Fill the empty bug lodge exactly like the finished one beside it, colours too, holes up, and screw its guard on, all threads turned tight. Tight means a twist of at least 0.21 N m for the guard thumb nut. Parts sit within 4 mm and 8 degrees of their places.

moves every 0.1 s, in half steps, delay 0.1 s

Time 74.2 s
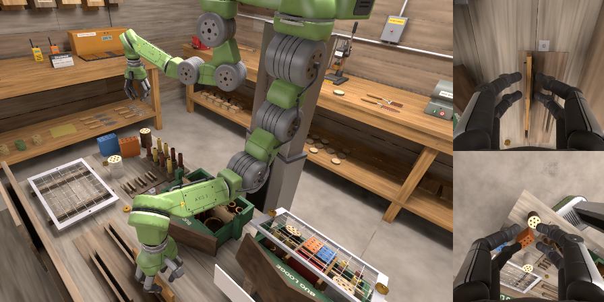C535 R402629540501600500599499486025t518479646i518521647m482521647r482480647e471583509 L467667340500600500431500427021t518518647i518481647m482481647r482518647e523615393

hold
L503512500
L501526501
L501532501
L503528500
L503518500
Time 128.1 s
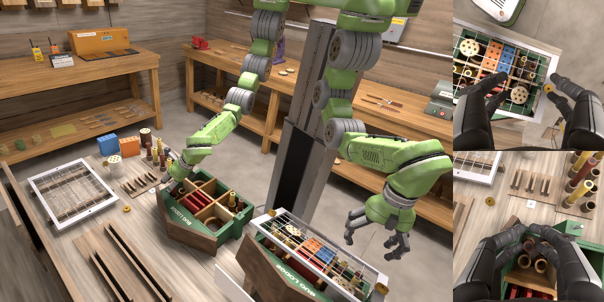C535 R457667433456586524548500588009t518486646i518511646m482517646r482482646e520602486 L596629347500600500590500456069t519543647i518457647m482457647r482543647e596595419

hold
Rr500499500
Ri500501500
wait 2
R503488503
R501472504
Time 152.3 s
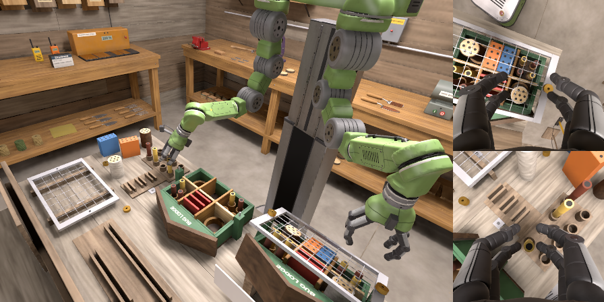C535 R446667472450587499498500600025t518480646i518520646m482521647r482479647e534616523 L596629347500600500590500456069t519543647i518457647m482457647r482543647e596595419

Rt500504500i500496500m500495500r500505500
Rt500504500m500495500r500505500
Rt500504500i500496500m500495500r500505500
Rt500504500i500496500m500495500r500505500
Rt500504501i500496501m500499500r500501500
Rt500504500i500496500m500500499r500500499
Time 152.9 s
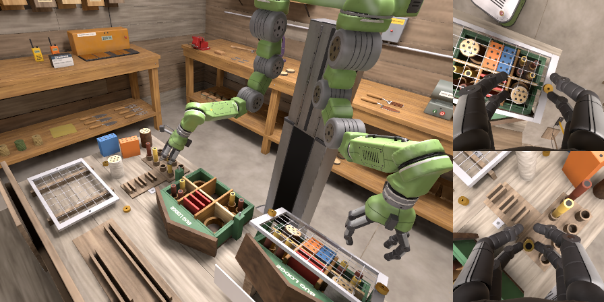C535 R446667472450587499498500600014t518485646i518515646m482516647r482484647e535616524 L596629347500600500590500456069t519543647i518457647m482457647r482543647e596595419

Rt500505500i500495500m500500499r500500499
Rt500506500i500495500
Rt500505500i500495500
Rt500505500i500495500
Rt500501500i500499500m500499500r500501500
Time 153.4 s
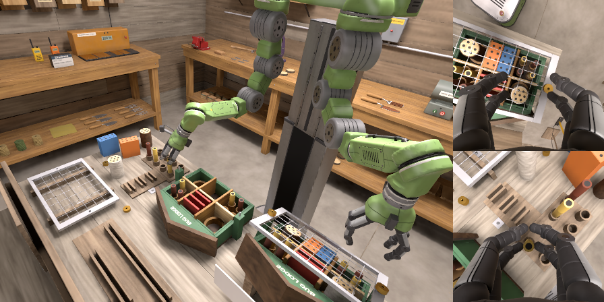C535 R446668472450587499498500600000t518493647i518509647m482517647r482483647e535616524 L596629347500600500590500456069t519543647i518457647m482457647r482543647e596595419

Rt500504498i500495497m500494498r500506498
Rt500506496i500491495m500489496r500511496
Ri500491495
Rt500502499i500496499m500496499r500504499
Ri500497499m500496499
R501496501t500502499
R501486501499500501500t500502499
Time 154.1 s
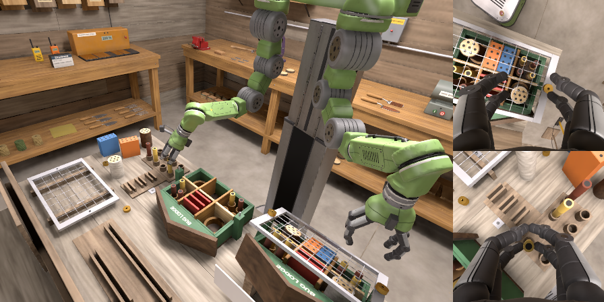C535 R446668472450587499498500600000t518494646i518507646m482516646r482484646e535616524 L596629347500600500590500456069t519543647i518457647m482457647r482543647e596595419

R501472501
R501450501
R500426503
R501410504
R503398500
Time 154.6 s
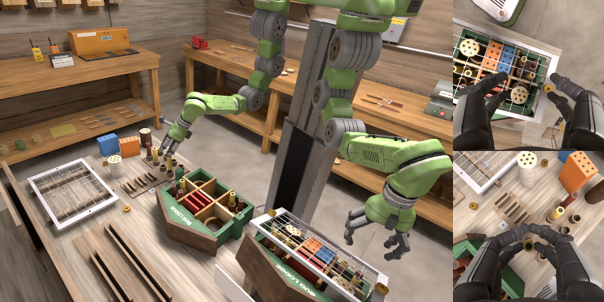C535 R446655472450586498497500600000t518494646i518507646m482516646r482484646e534615523 L596629347500600500590500456069t519543647i518457647m482457647r482543647e596595419

R512400483
R524412464
R539442439
R553474421
R559492413
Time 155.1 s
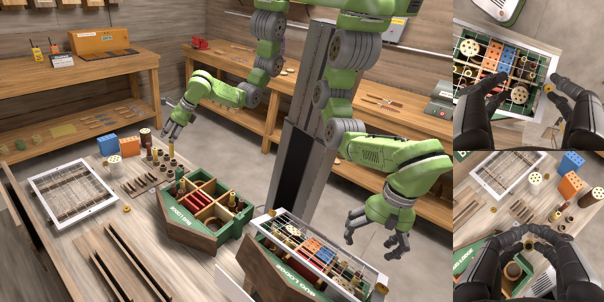C535 R452634462450586499498500600000t518494646i518507646m482516646r482484646e531609518 L596629347500600500590500456069t519543647i518457647m482457647r482543647e596595419

R559498410
R559498410
R559502413
R552522424
R543544438
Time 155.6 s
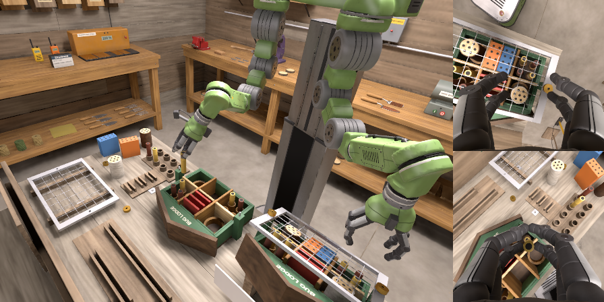C535 R468635438450586499498500600000t518494646i518507646m482516646r482484646e531606506 L596629347500600500590500456069t519543647i518457647m482457647r482543647e596595419

R525564466
R509574489
R501562501
R500540506
R500518506
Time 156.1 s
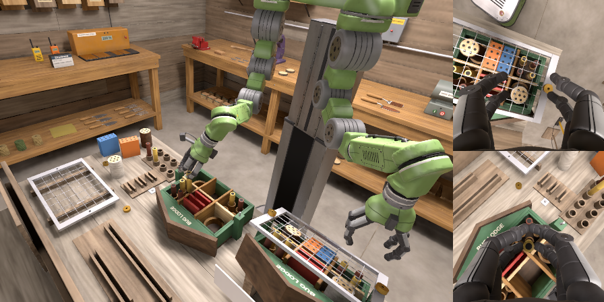C535 R472651431450586499498500600000t518494646i518507646m482516646r482484646e532609502 L596629347500600500590500456069t519543647i518457647m482457647r482543647e596595419

hold
hold
hold
hold
R500510503
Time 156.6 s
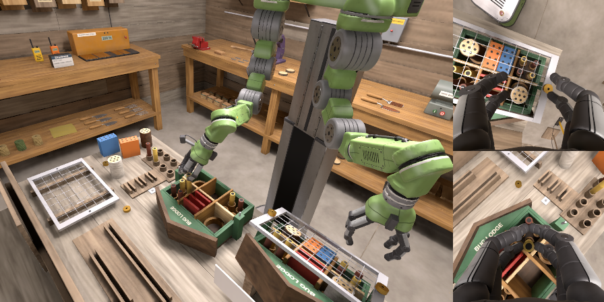C535 R472652431450586499498500600000t518494646i518507646m482516646r482484646e532610503 L597629347500600500590500456069t519543647i518457647m482457647r482543647e596595419

R500518503t500503499
R501522504
R501522504
R500524503t500502499
R501524501
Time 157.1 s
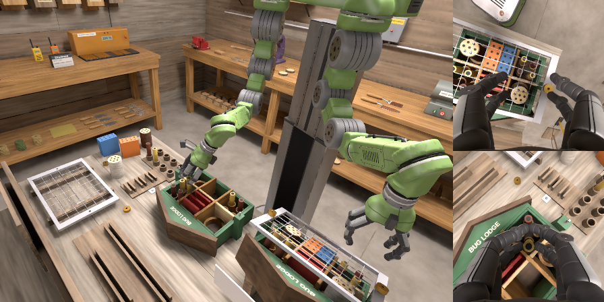C535 R472658431450587499498500600000t518495646i518507646m482516646r482484646e532611503 L596629347500600500590500456069t519543647i518457647m482457647r482543647e596595419

R501532501
R500540503
R500536503
R501522504
R503510503
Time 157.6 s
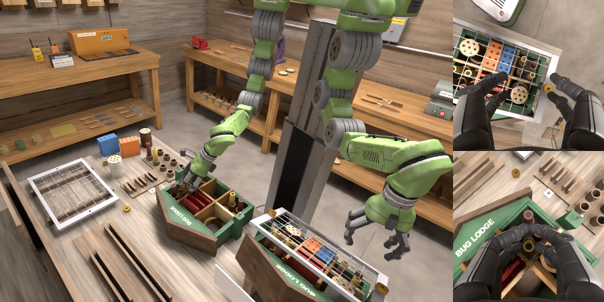C535 R472666431450586499498500600000t518494646i518507646m482516646r482484646e532612503 L596629347500600500590500456069t519543647i518457647m482457647r482543647e596595419

hold
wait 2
Rt500501499i500498499m500496499
Rt500494500i500504500m500499499r500501499
Rt500488500i500510500m500503500r500497500
Rt500487500i500512500m500504500r500496500
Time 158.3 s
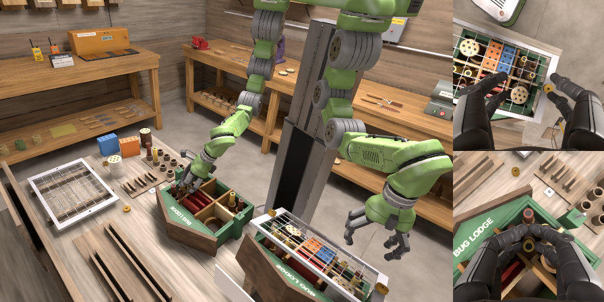C535 R472667431450587499498500600002t518491646i518509646m482517646r482484646e533613504 L596629347500600500590500456069t519543647i518457647m482457647r482543647e596595419

Rm500504500r500496500
Rm500502500
Ri500502501
Rr500498501
Rt500500501r500498501
hold
R500492503
R500480503
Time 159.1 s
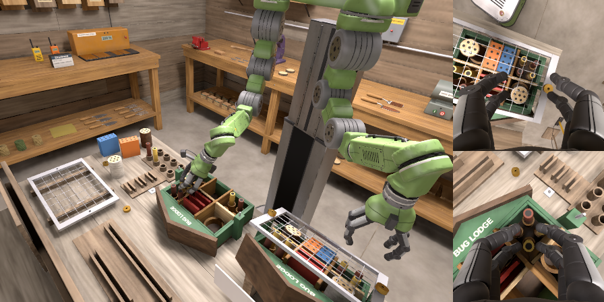C535 R472667431450586499498500600024t518480647i518520647m482520646r482481646e533613504 L596629347500600500590500456069t519543647i518457647m482457647r482543647e596595419

R498456504
R497432506r500501500
R480432529
R451454565
R431482594t500499500i500501500m500501501r500499500
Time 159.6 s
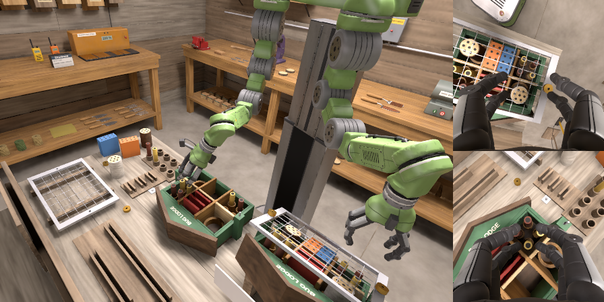C535 R470655433450586498497501600024t518480647i518520647m482520646r482480647e532611505 L597629347500600500590500456069t519543647i518457647m482457647r482543647e596595419

R422494602r500499500
R422498602m500501500
R422500602
R424500600
R425498599
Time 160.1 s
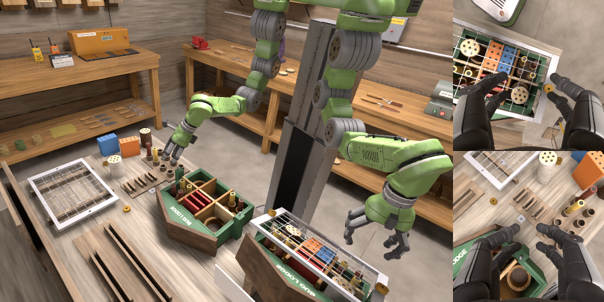C535 R450653459450587498497501600026t518479647i518521647m482521647r482479647e531613517 L596629348500600500590500456069t519543647i518457647m482457647r482543647e596595419

R425498602
R424498600
R431508594
R445526576500500500500
R463536551
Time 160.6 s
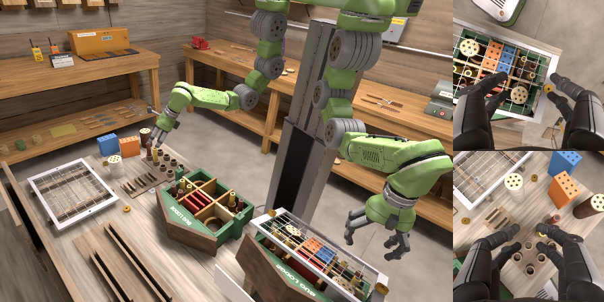C535 R431653484450587498497501600026t518479647i518521647m482521647r482479647e528613523 L596629347500600500590500456069t519543647i518457647m482457647r482543647e596595419

R484536523
R498524507
hold
hold
R501500501
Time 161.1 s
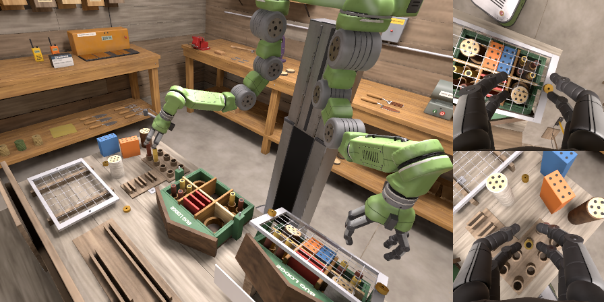C535 R425661491450587498497500600026t518479647i518521647m482521647r482479647e526614524 L596629347500600500590500456069t519543647i518457647m482457647r482543647e596595419

hold
hold
hold
hold
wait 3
R503512500
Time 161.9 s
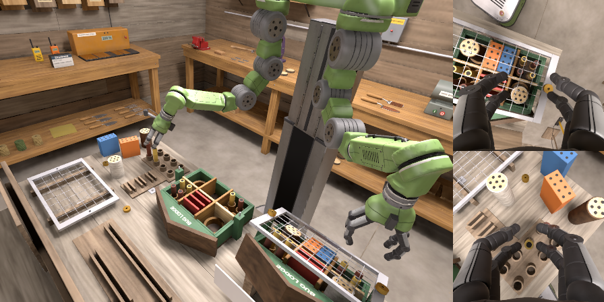C535 R426661491450587498497500600026t518479647i518521647m482521647r482479647e526614524 L596629347500600500590500456069t519543647i518457647m482457647r482543647e596595419

R503526500
R501532501
R500528503500502503500
R500518503
R501504501
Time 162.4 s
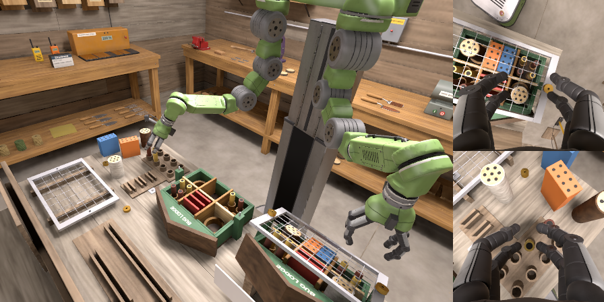C535 R426667491450586499498500600026t518479647i518521647m482521647r482479647e527615524 L596629347500600500590500456069t519543647i518457647m482457647r482543647e596595419

hold
Rt500504500i500496500m500497500r500503500
Rt500506500i500494500m500495500r500506500
R500500503t500506500
Rt500506500i500494500m500495500r500506500
Rt500506500i500494500m500498500r500506500
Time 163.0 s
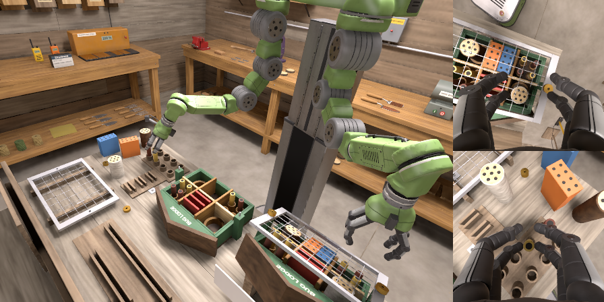C535 R426667491449586499498500600016t518484647i518516647m482517647r482483647e527616524 L596629347500600500590500456069t519543647i518457647m482457647r482543647e596595419

Rt500506500i500494500m500500499r500501500
Rt500506500i500494500m500500499r500500499
Rt500506500i500494500
Rt500502499i500498499m500498500r500504499
Rt500503497i500494496m500493498r500510497
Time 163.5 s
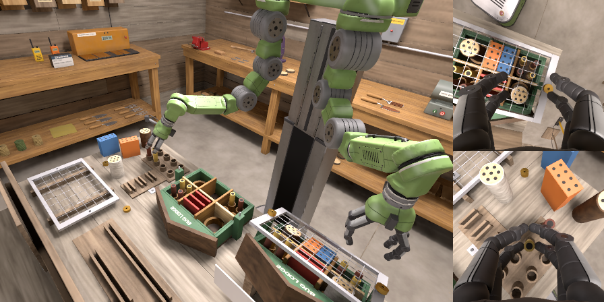C535 R426668491449586499498500600000t518494647i518508647m482518646r482484647e527616524 L596629347500600500590500456069t519543647i518457647m482457647r482543647e596595419

Rt500505497i500491495m500489497r500513496
Rt500506497i500491496m500489496
Rt500502499i500497499m500495498r500506498
hold
hold
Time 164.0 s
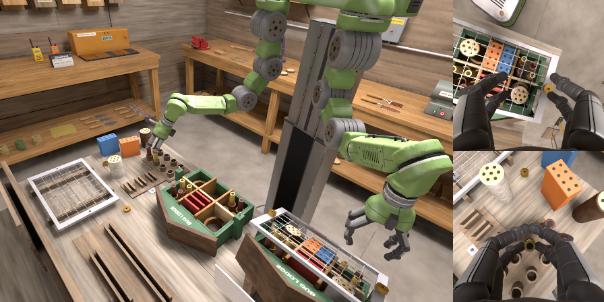C535 R426668491449586499498500600000t518494646i518507646m482518647r482487647e527616524 L596629347500600500590500456069t519543647i518457647m482457647r482543647e596595419

R501486501
R501468501501498499500
R500446503501496499500
R500428503499492499500
R501408501499486499500
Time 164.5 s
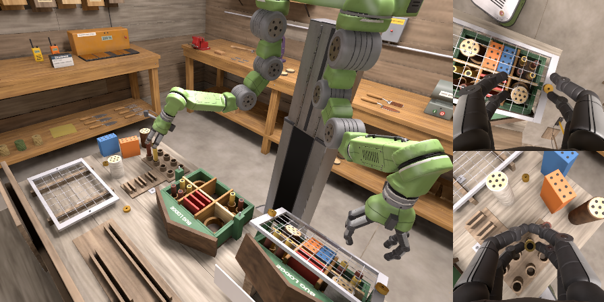C535 R426659491450586498496500600000t518494646i518507646m482518646r482487647e527615524 L596629347500600500590500456069t519543647i518457647m482457647r482543647e596595419

R504398499501480499500
R516400485500478500500
R537414469500476500500
R559444448500476500500
R573476432501476499500
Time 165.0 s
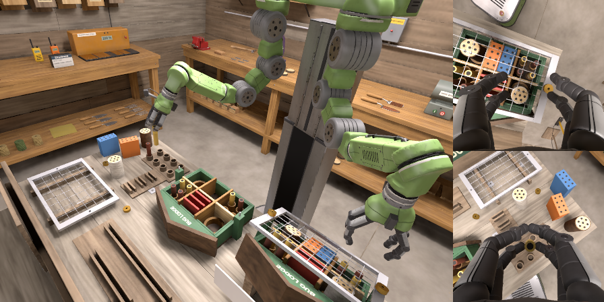C535 R431635486451586489477500597000t518494646i518507646m482518646r482487647e526610524 L596629347500600500590500456069t519543647i518457647m482457647r482543647e596595419

R581494425501476499500
R584498425499476499500
R582500427499476499500
R582500427499476499500
R584500425499476499500
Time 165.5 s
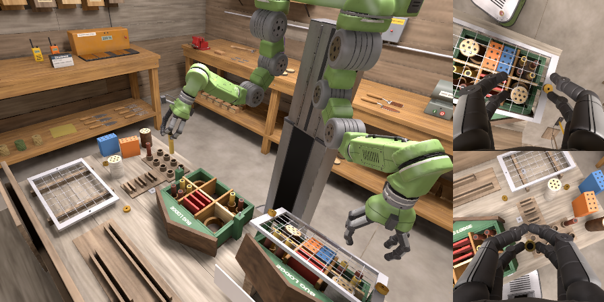C535 R452634465455587479457499590000t518494646i518507646m482518646r482487647e534610524 L596629347500600500590500456069t519543647i518457647m482457647r482543647e596595419

R584500425499476499500
R582500427499476499500
R582500427499476499500
R582500427499474499500
R582500427499474499500
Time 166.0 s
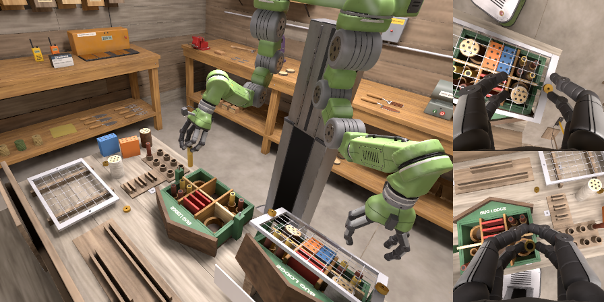C535 R474634445461587470438499579000t518494646i518507646m482518646r482487647e538610523 L596629347500600500590500456069t519543647i518457647m482457647r482543647e596595419

R582500427499476499500
R582500427499476499500t500502499i500497499
R582500427499476499500
R582498427499476499500
R582498427499476499500
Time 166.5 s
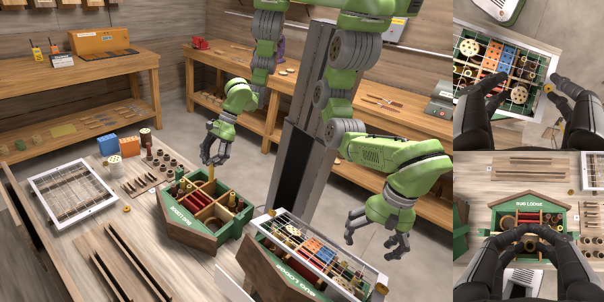C535 R496634424468587462423499563000t518494646i518507646m482518646r482487647e539609516 L596629347500600500590500456069t519543647i518457647m482457647r482543647e596595419

R581502428499476499500
R573520435497478500500
R561540449497484500500
R538564470499490499500
R515576489
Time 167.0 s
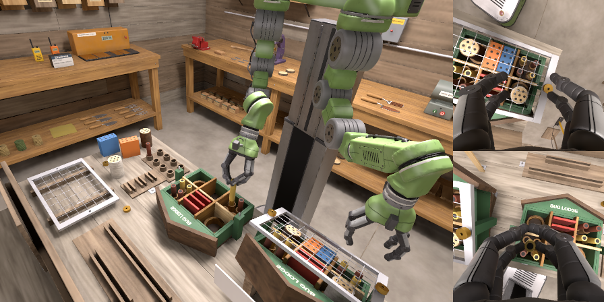C535 R515640407475587457413499549000t518494646i518507646m482518646r482487647e540609507 L597629347500600500590500456069t519543647i518457647m482457647r482543647e596595419

R501564501
R497542506
R498520504
hold
hold
